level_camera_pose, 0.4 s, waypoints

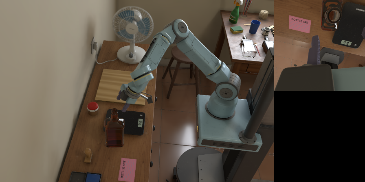R -12 976 932, -37 92 -13, -32 0 95, 72. Camera 2061, 3 68 73, 100 -5 0
R497744483463592487468500595072

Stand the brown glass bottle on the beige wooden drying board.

R488758483463592488468499595046
